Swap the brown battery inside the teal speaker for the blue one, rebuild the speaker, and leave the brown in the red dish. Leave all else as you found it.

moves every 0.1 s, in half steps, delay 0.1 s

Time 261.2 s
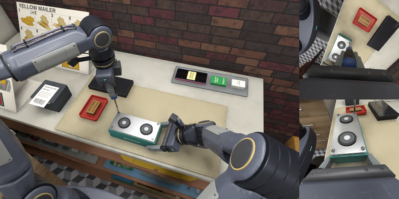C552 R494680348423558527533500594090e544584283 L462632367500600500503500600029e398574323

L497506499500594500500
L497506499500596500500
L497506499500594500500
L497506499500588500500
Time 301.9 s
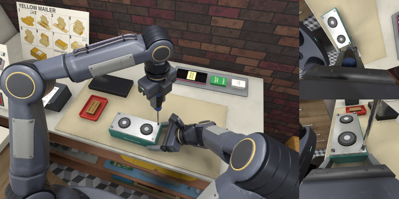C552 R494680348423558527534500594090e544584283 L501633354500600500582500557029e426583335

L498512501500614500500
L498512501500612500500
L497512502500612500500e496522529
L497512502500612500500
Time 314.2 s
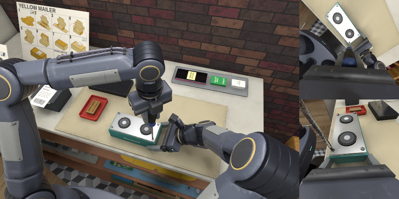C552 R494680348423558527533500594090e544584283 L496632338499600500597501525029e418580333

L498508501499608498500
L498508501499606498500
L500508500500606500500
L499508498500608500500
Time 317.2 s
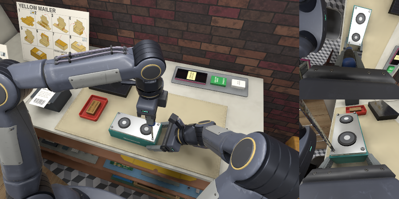C552 R494680348423558527533500594090e544584283 L496631338500600500513500599029e418575325

L499498498500390500500
L498498501500392500500
L497498499500388500500
L499498498500392500500
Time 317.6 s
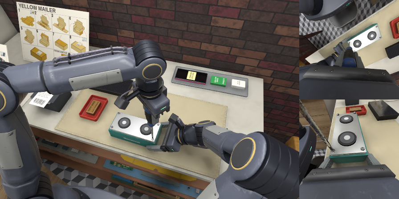C552 R494680348423558527533500594090e544584283 L496631339500600500427500569029e420573320

L497498499502392499500e504498488
L497498499502392499500
L497500499500390500500
L497498499500390500500
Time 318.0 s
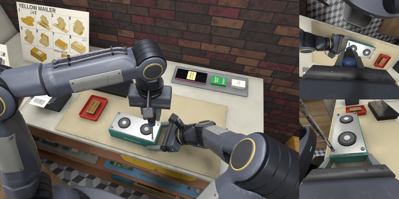C552 R494680348423558527533500594090e544584283 L496631339500600500400500503029e420572317

L497498499500390500500
L497498499502388499500
L497498499502392499500
L496498498501392497500
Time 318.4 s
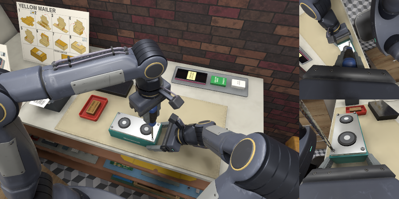C552 R494680348423558527533500594090e544584283 L496631339499600500439500420029e422571312

L496498498499392498500
L498500497500396500500
L499508498501436502500
L499512498500476500500
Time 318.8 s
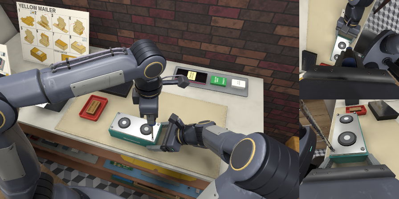C552 R494680348423558527533500594090e544584283 L496631339500600500505500400029e423570309

L497508499
L497508499
hold
hold
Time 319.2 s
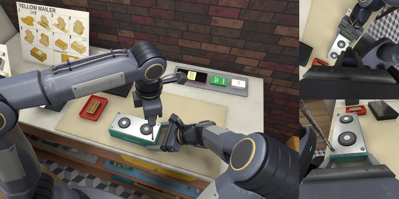C552 R494680348423558527533500594090e544584283 L496632339500600500516500401029e423570308

L499508498500548500500
L499508498500594500500
L500508500500610500500
L500508500500612500500
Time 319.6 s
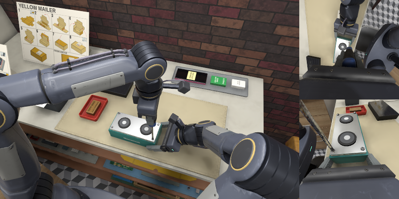C552 R494680348423558527533500594090e544585283 L496632339500600500471500404029e423570310

L499508498500612500500
L499508498500612500500
L499508498500612500500
L499508498500614500500
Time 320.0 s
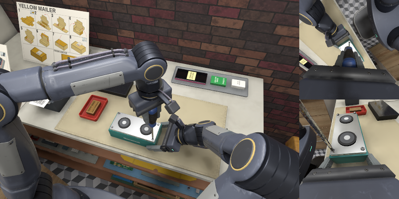C552 R494680348423558527533500594090e544585283 L496632339500600500406500466029e421571315

L499508498500614500500e493508529
L497508499500610500500
L497508499500612500500
L499508498500612500500
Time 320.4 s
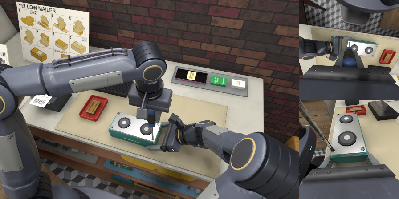C552 R494680348423558527533500594090e544584283 L496632338500600500408500538029e420573319

L499508498500612500500
L497508499500616500500
L497508499500614500500
L497508499500612500500
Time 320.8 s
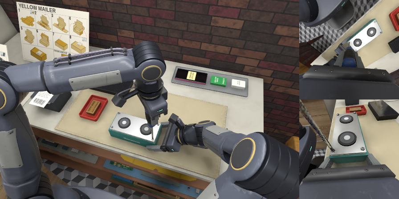C552 R494680348423558527533500594090e544584283 L496632338500600500477500597029e419575324

L497508499500610500500
L497508499500616500500
L497508499500612500500
L497510499502614499500
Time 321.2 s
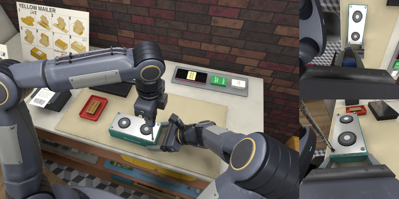C552 R494680348423558527533500594090e544584283 L496632338500600500548500588029e418576327

L497510499502612499500e497518531
L497510499500614500500
L498510501500614500500
L498510501500612500500
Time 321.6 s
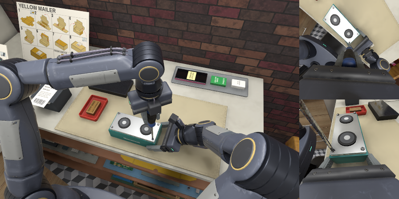C552 R494680348423558527533500594090e544584283 L496632338500600500599500513029e418580334

L498510501500612500500
L498510501500614500500
L498510501500614500500
L498510501500612500500
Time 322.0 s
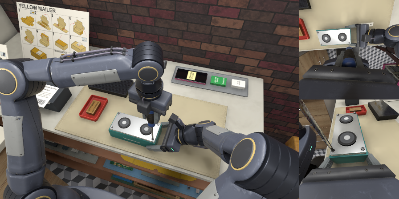C552 R494680348423558527533500594090e544584283 L496632338499600500576501435029e418584339

L498510501500612500500e503530537
L498508501500604500500
L498502501499566498500
L498494501499518498500
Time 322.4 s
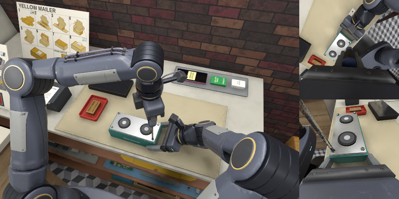C552 R494680348423558527533500594090e544584283 L496632339500600500520500402029e419588344

L497492499500460500500
L498494497502414499500
L498498497502394499500
L496498498500388500500
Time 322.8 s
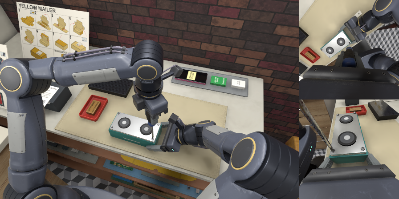C552 R494680348423558527533500594090e544584283 L496632339500600500557500418029e419586342

L498498497500392500500
L499498498502392499500
L499498498502390499500e498486480
L498498497500388500500
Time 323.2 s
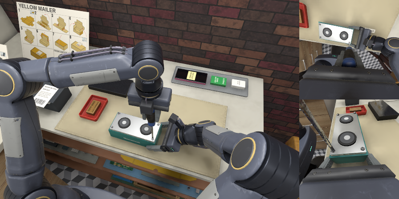C552 R494680348423558527533500594090e544584283 L496632339500600500599500487029e418581336

L498498497500392500500
L499498498500392500500
L499498498500390500500
L499498498502388499500
